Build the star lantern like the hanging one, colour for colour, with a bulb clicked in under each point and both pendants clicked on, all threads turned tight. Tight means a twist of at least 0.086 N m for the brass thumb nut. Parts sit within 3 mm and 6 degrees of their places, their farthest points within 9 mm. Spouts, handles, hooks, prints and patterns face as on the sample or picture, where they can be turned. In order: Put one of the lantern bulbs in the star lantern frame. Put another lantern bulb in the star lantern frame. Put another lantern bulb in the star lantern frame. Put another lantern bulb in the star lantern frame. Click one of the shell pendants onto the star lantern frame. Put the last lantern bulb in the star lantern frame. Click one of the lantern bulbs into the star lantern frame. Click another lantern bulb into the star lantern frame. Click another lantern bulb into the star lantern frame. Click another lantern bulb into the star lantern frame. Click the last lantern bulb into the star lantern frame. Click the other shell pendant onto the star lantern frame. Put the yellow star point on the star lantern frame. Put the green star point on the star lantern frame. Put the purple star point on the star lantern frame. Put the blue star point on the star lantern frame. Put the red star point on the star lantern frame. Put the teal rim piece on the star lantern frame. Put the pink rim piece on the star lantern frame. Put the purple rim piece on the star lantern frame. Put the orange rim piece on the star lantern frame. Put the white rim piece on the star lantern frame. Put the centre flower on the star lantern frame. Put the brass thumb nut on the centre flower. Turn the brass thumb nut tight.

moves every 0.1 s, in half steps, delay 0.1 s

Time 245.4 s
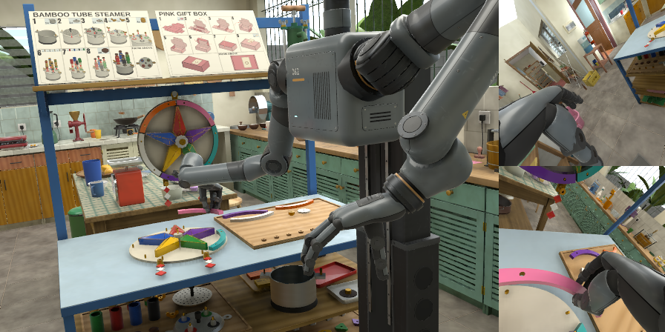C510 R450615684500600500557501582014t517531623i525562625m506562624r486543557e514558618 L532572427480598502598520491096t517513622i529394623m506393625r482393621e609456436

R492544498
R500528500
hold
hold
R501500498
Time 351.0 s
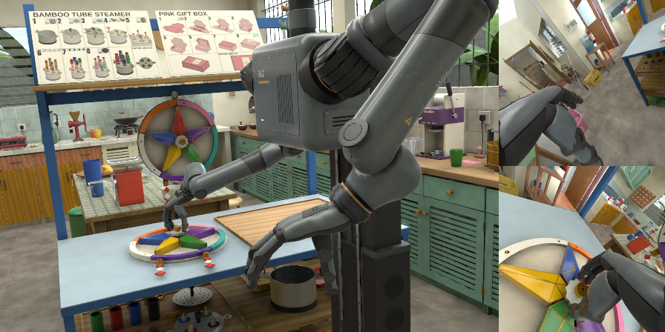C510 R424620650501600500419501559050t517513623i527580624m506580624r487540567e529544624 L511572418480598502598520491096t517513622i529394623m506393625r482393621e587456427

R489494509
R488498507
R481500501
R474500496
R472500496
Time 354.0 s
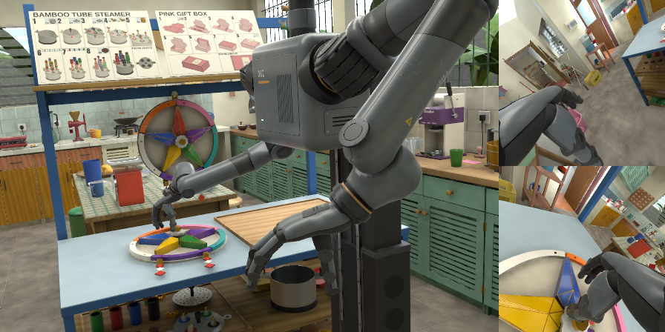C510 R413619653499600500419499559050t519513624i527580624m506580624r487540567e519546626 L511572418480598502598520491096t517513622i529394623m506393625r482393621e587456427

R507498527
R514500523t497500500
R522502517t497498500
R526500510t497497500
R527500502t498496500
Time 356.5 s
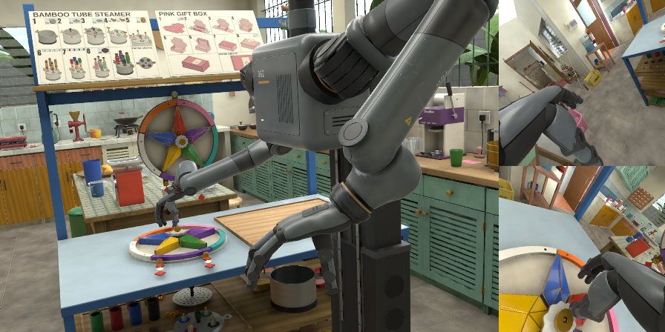C510 R415618660499600500419499559046t517517623i527580624m506580624r487540567e520543628 L511571418480598502598520491096t517513622i529394623m506393625r482393621e587456427

R525500487t500494500e525498493
R520500481e521502492
R512500474t501494500e516504490
R502500471t502496500e509506490
R496500472e501508490
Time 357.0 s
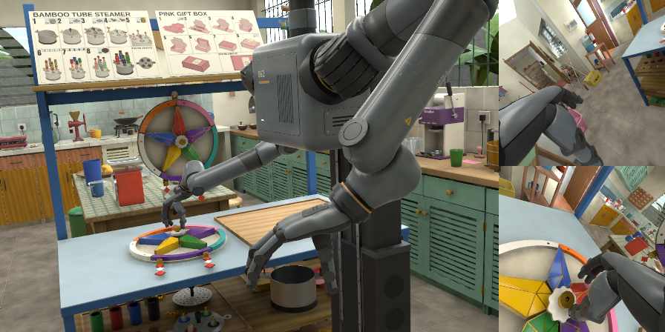C510 R421618657499600500419499559052t515512623i527580624m506580624r487540567e526543627 L511571418480598502598520491096t517513622i529394623m506393625r482393621e587456427

R487500475t502500500e494510492
R483502480t502502500e489510495
R491500483e495508494
R504500487t500503500e506504493
R523502494t499503500e518496495
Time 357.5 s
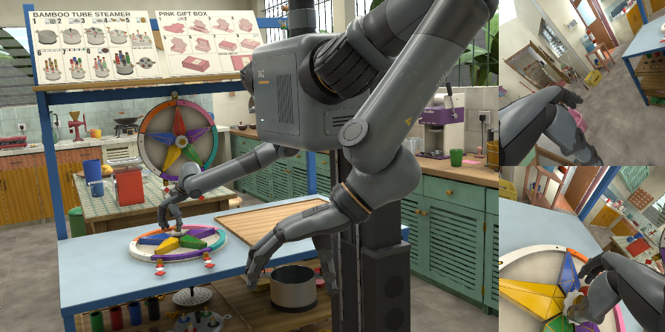C510 R419619650499600500419499559053t518511623i527580624m506580624r487540567e525545625 L511572418480598502598520491096t517513622i529394623m506393625r482393621e587456427

R533502501e526492495
R524500503e520494497
Re506498500
R499502502
hold
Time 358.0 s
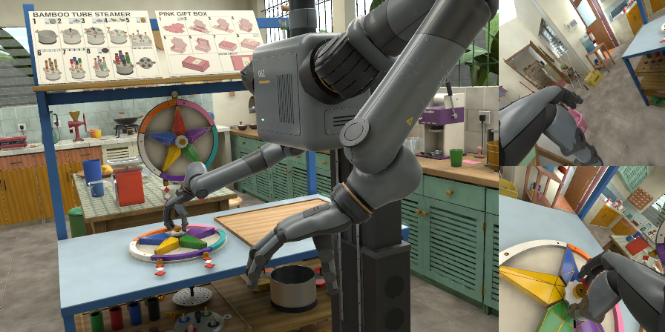C510 R424619650499600500419499559050t517513623i527580624m506580624r487540567e530544624 L511571418480598502598520491096t517513622i529394623m506393625r482393621e587456427

hold
R497498503
R491498508499500498500
R489500509
R488500507
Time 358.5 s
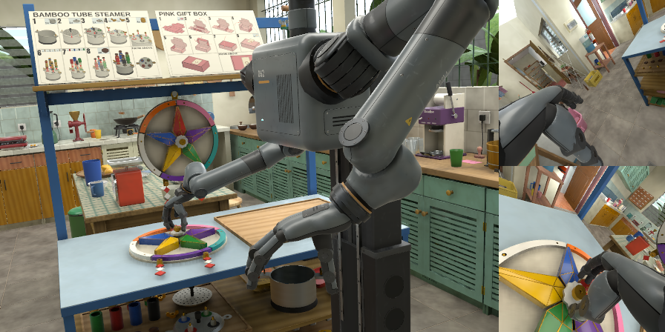C510 R423619651500600500419500559050t517513623i527580624m506580624r487540567e529544625 L511572418480598502598520491096t517513622i529394623m506393625r482393621e587456427

R480500503
R474500496
R470498495
R471498500
R472500508t500505500
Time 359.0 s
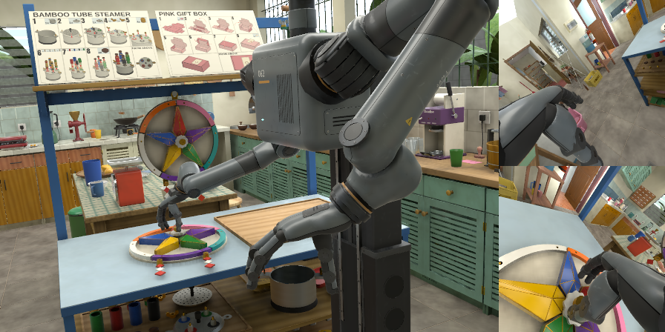C510 R418619651500600499419501559054t517510623i527580624m506580624r487540567e523545625 L511572418480598502598520491096t517513622i529394623m506393625r482393621e587456427

R476500516t500507500
R485500523t499506500
R490500526
R490500518
R489500501
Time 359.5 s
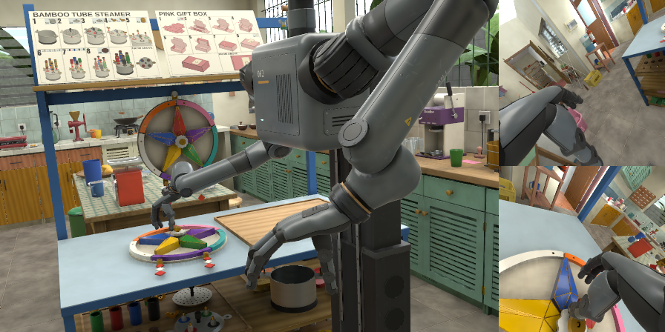C510 R412619655500600499419501559047t518516624i527580624m506580624r487540567e518545627 L510572418480598502598520491096t517513622i529394623m506393625r482393621e587456427

R499500475t500498500
R515500456t500497500
R539500466
R555500483
R554500501
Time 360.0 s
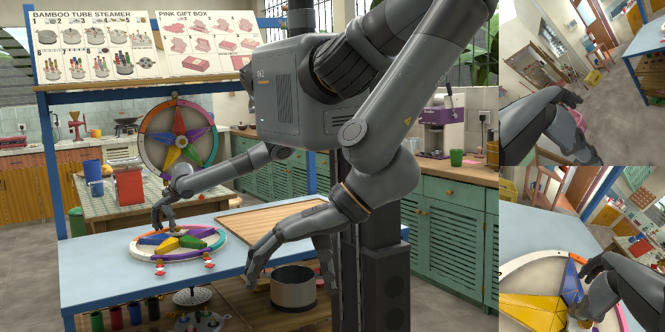C510 R415619649500600500419501559049t517514624i527580624m506580624r487540567e521547625 L510572418480598502598520491096t517513622i529394623m506393625r482393621e587456427

R543502511
R522504509
R506502502
hold
R500500500
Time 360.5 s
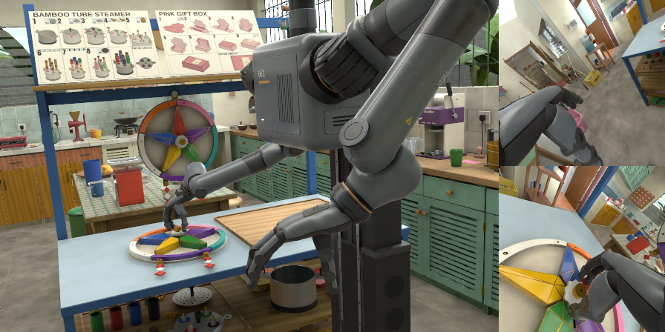C510 R424619650500600499419500559050t517514624i527580624m506580624r487540567e529545624 L511571418480598502598520491096t517513622i529394623m506393625r482393621e587456427

Rt500503500i500498500m500498500
R500498500t500505500i500495500m500496500
hold
R501498498t500505500i500496500m500496500
Rt500504500i500496500m500496500
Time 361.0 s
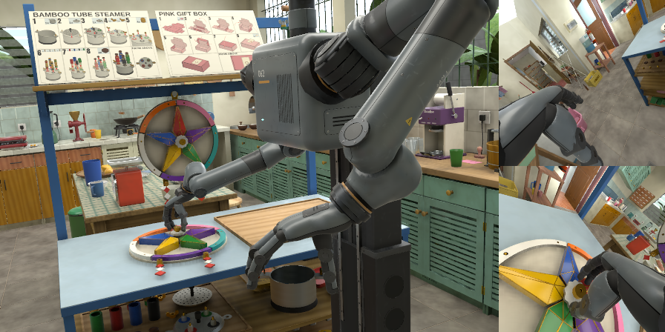C510 R424619650500600499419500559042t517517624i526576624m506577624r487540567e529544624 L511571418480598502598520491096t517513622i529394623m506393625r482393621e587456427

Rt500504500m500496500
Rt500504500i500496500m500496500
R500500500t500504500i500497500m500496500
Rt500504500i500497501m500496501
Rt500504500i500497501m500496501
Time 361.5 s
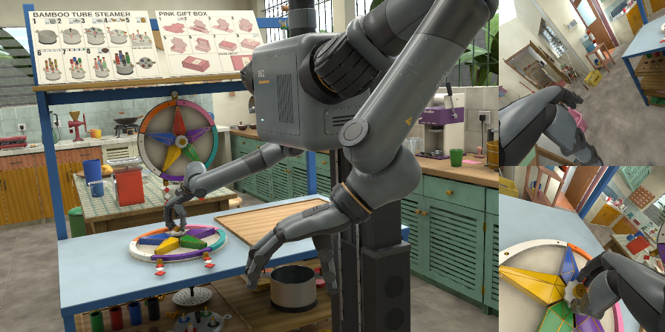C510 R424619650500600499419500559031t517523624i526571624m506571624r487540567e530544624 L511571418480598502598520491096t517513622i529394623m506393625r482393621e587456427

Rt500504500i500496500m500496500
Rt500504500i499494500m500494500
Rt500504500i499494500m500494500
R500502500t500499500i500495500m500495500
Rt500503499i500498499m500499499
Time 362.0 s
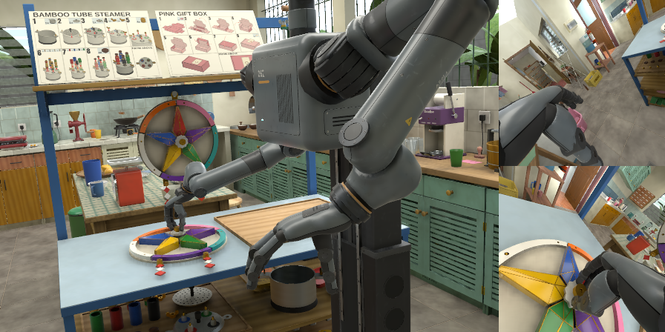C510 R424619650500600499419500559021t517527624i525565625m506564625r487540567e530544624 L511572418480598502598520491096t517513622i529394623m506393625r482393621e587456427

R500502500500504500500t501509498i500496498m500497498r500500499
R501502498500510500500t502515496i500494498m500495497r500500497
R500500500502518501500t502516496i499493498m500494498
R500500500502526501500r500500497
R500500500500532500500r500500497e489524474
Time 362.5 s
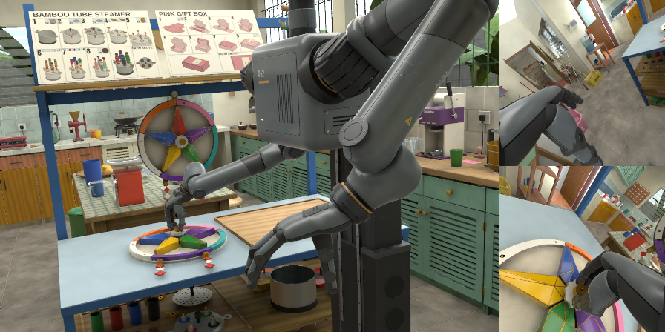C510 R424619650500600500424500565019t516528623i525564625m506563624r487540564e529547621 L511571418480598502598520491096t517513622i529394623m506393625r482393621e587456427

R500500500500536500500m500493497r500500497
R500500500500536500500r500500497
R500500500500536500500
R500500500500536500500r500501497
R500500500500536500500
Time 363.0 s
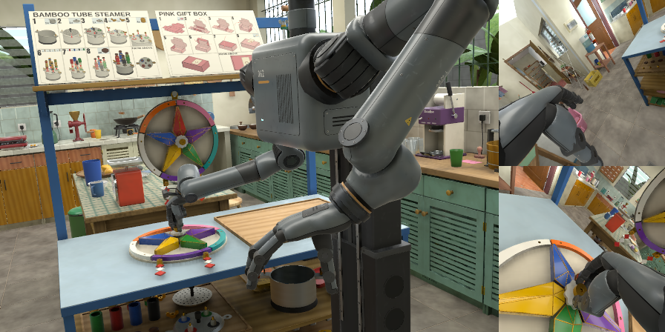C510 R424619650499600500448500585018t515529623i525564625m506564624r487540560e525554613 L511571418480598502598520491096t517513622i529394623m506393625r482393621e587456427

R500500500502536499500
R500500500502536499500t505514496r500501498
R500500500500536500500
R500500500500536500500e467512484
R502500501500536500500
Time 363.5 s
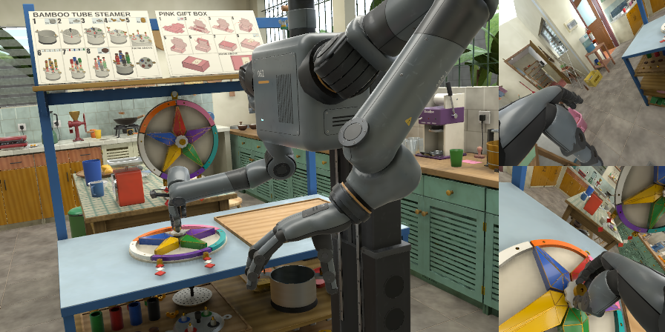C510 R424619650499600500479500598018t515529623i525563624m506564625r487542557e517559606 L511572418480598502598520491096t517513622i529394623m506393625r482393621e587456427

R502500501501536498500
R504500501501538498500
R504500499500538500500
R502500499500536500500
R502500499501536498500
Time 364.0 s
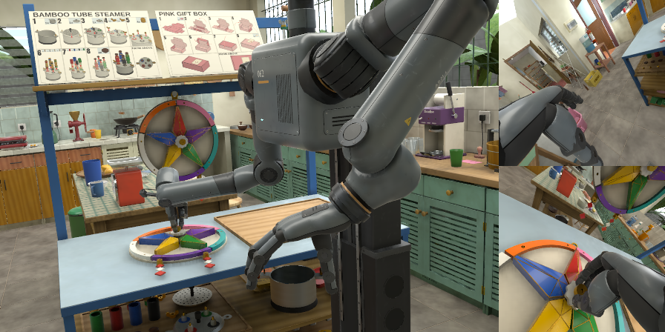C510 R423619650499600500513500599017t516530623i525562624m506565625r487542557e508562601 L510572418480598502598520491096t517513622i529394623m506393625r482393621e587456427

R504500499501536498500
R504500499500536500500m500490496r500501500
R504500499500530500500
R504498499500524500500
R504498499498518499500
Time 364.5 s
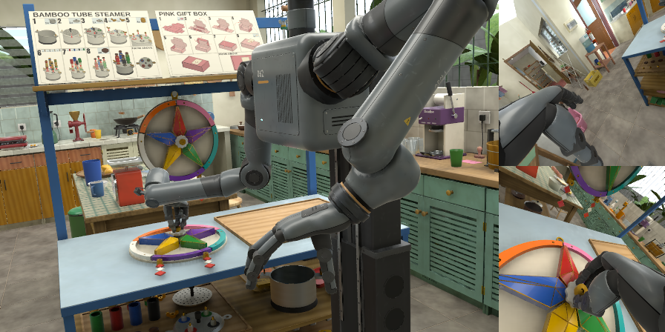C510 R423619650499600501543500590017t515530623i525562624m506565625r486543556e498563597 L510571418480598502598520491096t517513622i529394623m506393625r482393621e587456427

R502500499498512499500
hold
hold
Rt507513497i500496499
hold
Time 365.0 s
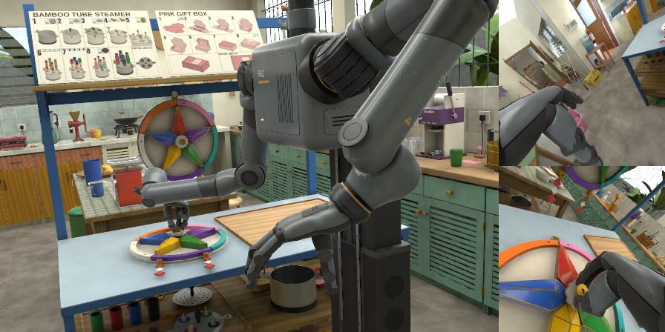C510 R424619650500600500551500586017t514530623i525562624m506565625r486543556e495563596 L510571418480598502598520491096t517513622i529394623m506393625r482393621e587456427

hold
hold
hold
R499498502500506500500
R500498500500512500500
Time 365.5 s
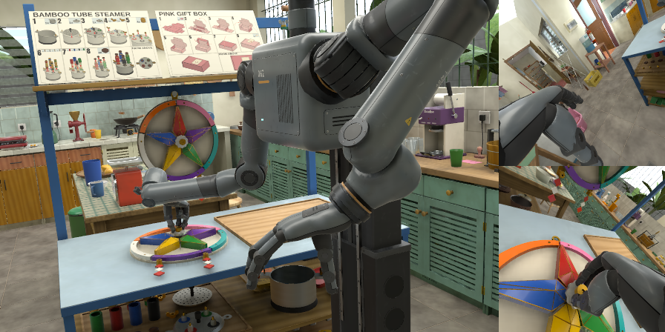C510 R424619650500600500551500586016t520530623i525561624m506565625r486543556e495563596 L511571418480598502598520491096t517513622i529394623m506393625r482393621e587456427

R500498500502522501500t499507498i500499500m500491497
R500500500502530501500
R501500498500534500500t499508498
R501498498498536499500t500507498i500501500
R501500498501532498500t501509498m500490496
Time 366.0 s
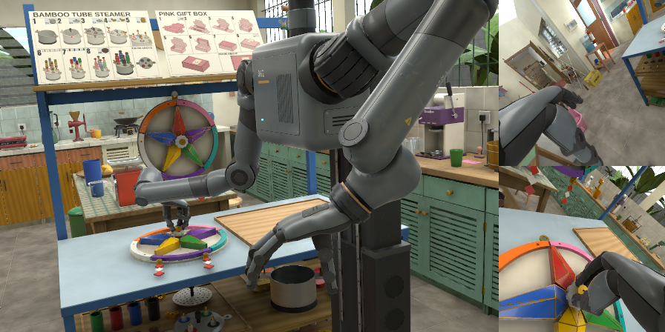C510 R424619650499600501571500571015t518531623i525560624m506566625r486543556e489562595 L511571418480598502598520491096t517513622i529394623m506393625r482393621e587456427

R501500498501526498500t501510497i500499499e474492503
R501500498500518500500t501511496i500497499m500489495
R501500498500512500500t502512497
Ri500498500
Ri500499500
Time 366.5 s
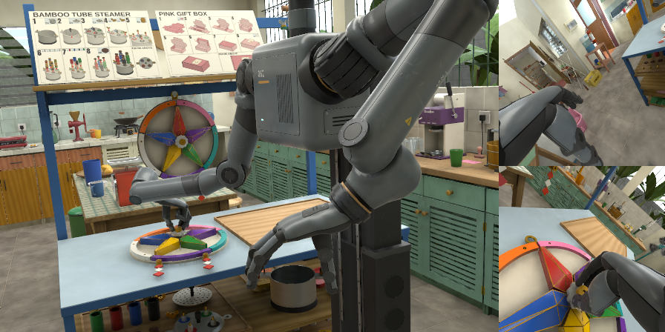C510 R424619650500600501582499557016t517530623i525560624m506565625r486543556e482561594 L511571418480598502598520491096t517513622i529394623m506393625r482393621e587456427

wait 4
Rt501508498m500492497
R500498500t500502500i500499500m500498500
Rt500499500i500501500m500501500
Rt500499500i500502500m500501500
Rt501498500i500503500m500502500
Rt501498500i500503500m500502500
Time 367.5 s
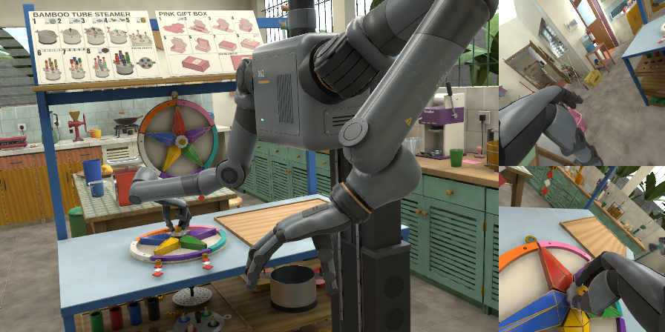C510 R424619650500600501582500557019t516528624i525561624m506567625r486543556e482560594 L511571418480598502598520491096t517513622i529394623m506393625r482393621e587456427

Rt501493500i501508501m500506500r500499502
Rt500488500i501514501m500511500r500499505
Rt500484500i502518501m500515500r500499505
Rt500486500i501515500m500512499r500499505
Rr500499505
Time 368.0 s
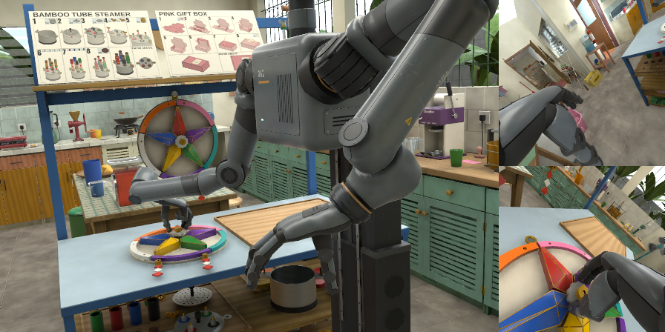C510 R424619650500600501583500556048t517515624i526578625m506581625r487542561e482560594 L511571418480598502598520491096t517513622i529394623m506393625r482393621e587456427

Ri500504500r500499504
Ri500502500m500501500r500499503
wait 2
R500498500r500500501
hold
R500498500
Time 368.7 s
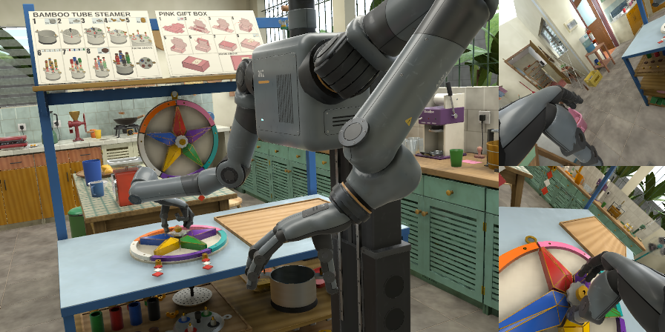C510 R424619650500600501583500556060t517508624i527585625m506585624r487540566e482560594 L511572418480598502598520491096t517513622i529394623m506393625r482393621e587456427

R500494500
R500484500
R498470499
R494448498
R483434493
